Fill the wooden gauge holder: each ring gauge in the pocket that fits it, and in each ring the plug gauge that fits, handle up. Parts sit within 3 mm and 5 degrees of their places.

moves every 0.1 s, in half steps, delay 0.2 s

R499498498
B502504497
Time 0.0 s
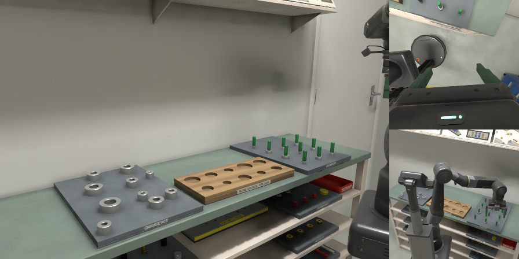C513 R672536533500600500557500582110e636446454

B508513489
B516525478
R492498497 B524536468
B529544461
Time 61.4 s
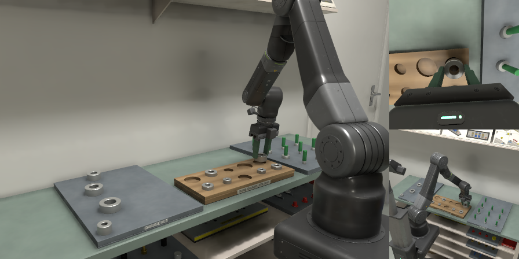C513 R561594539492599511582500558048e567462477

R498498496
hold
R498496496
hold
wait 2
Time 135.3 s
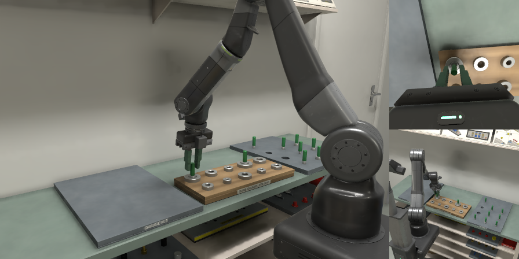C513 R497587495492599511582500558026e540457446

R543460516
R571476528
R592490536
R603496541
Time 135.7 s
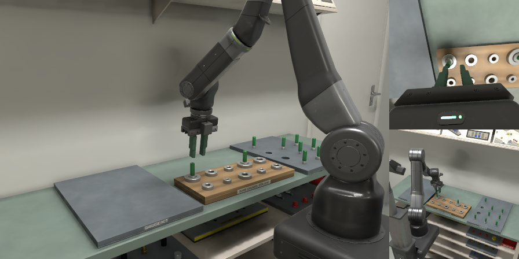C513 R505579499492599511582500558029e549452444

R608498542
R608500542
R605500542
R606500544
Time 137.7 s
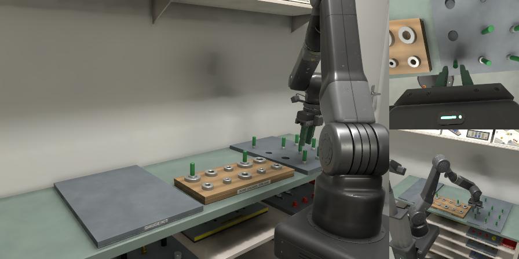C513 R604583539492599511582500558029e589457473

hold
hold
hold
hold
hold
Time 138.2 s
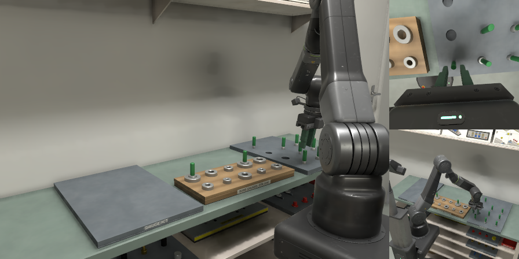C513 R604585540492599511582500558029e589458474

R497498498
hold
R498498496
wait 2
R498510499
R498522499
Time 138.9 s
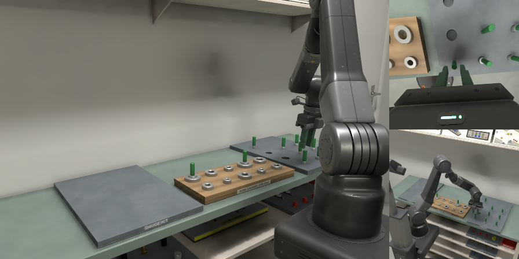C513 R604585539492599511582500558029e589458473

R498538499
R498544499
R498538499
R500524497
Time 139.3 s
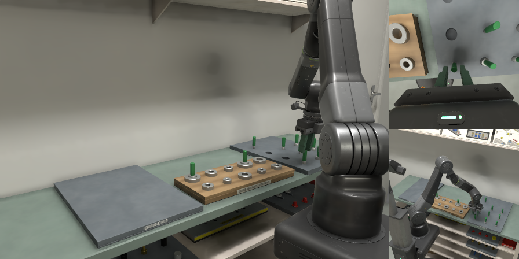C513 R604592540492599511582500558029e589461479

R500510497
hold
hold
R500498497502500501471
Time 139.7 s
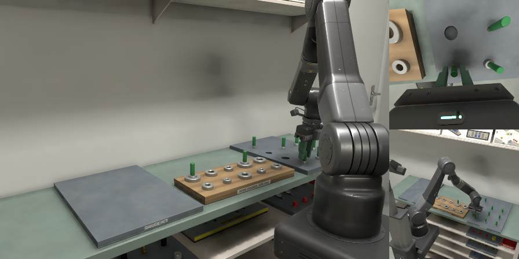C513 R604595540492599511582500558029e589463481

hold
R500498497500500500500
hold
hold
hold
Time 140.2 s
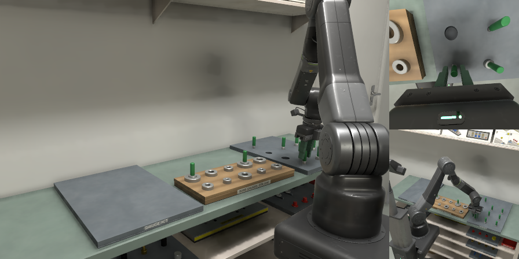C513 R604595539492599511582500558016e589462481

hold
hold
R501490498
R500478497
R500464497
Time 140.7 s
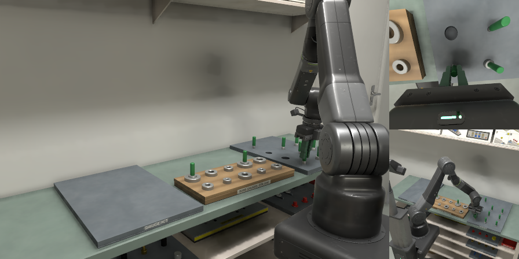C513 R604595540492599511582500558014e589462480

R497450498
R486436495
R473424490
R448426483
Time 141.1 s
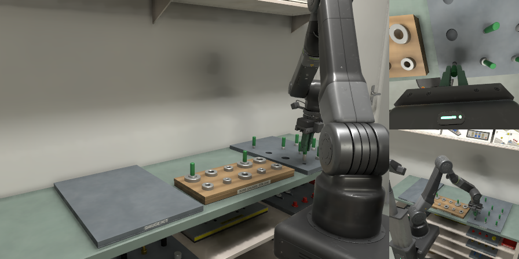C513 R603585539492599511582500558014e589458473

R427438478
R409454472
R402468469
R396478468
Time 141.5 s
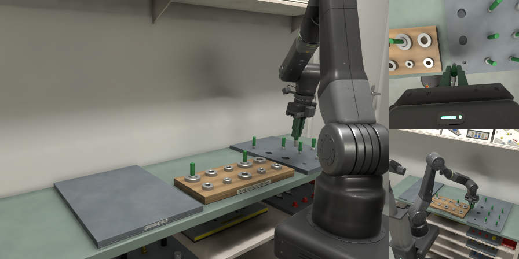C513 R588572535492599511582500558014e582451460

R394486466
R394494466
R394498466
R394502466
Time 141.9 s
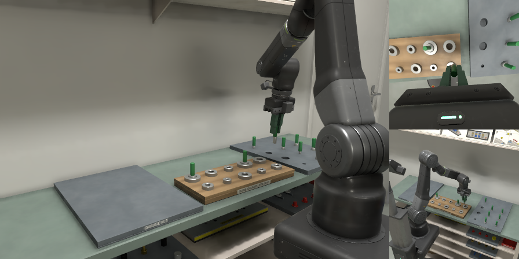C513 R566569529492599512582500558014e575449453

R394506466
R397516469
R402528469
R417540475
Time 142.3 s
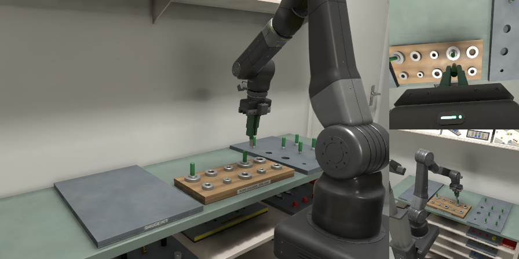C513 R544570522492599512582499558014e567449450

R435548481
R462550488
R481546492
R493534495
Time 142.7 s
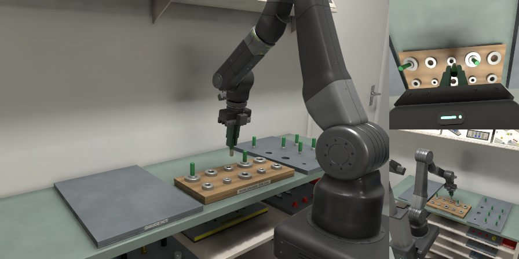C513 R529580518492599511582500558014e558453454

R498520499
R501508498
hold
hold
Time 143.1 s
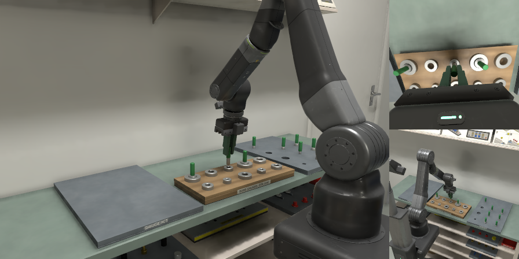C513 R528585517492599511582500558014e555455457

hold
hold
hold
R503498500
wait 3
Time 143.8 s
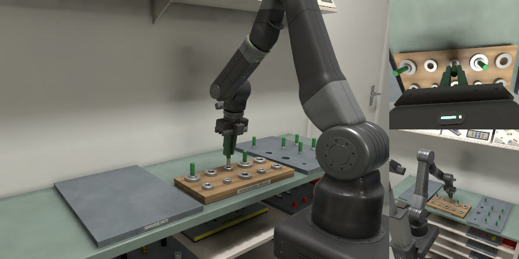C513 R529585518492599511582500558014e555455457

R501502498
R501506498
R502510497
R501510498
R501510498
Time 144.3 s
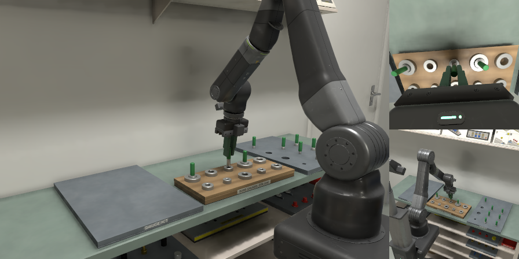C513 R529586517492599511582500558014e554455458

R501510498
R501512498
R501512498
R501510498
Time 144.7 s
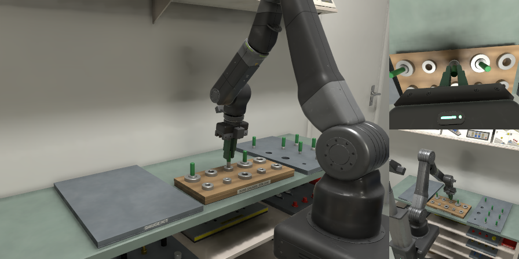C513 R529589517492599511582500558014e553456460

R501508498
R501510498
R501510498
R501508498
